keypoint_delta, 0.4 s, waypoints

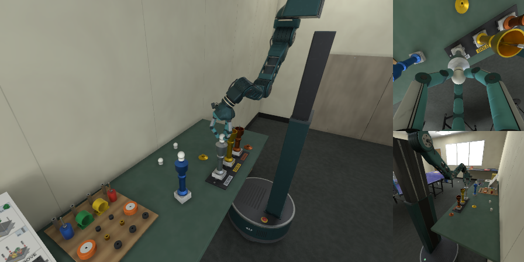R 125 433 771, 0 100 -1, 100 0 -4, 25, tips 0 -21 153, 18 11 153, -18 11 153. Base. Camera 697, 0 47 88, 100 -1 0

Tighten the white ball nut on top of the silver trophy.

R500502499526501522474501480t500505499i495498500m506497499 B500500500
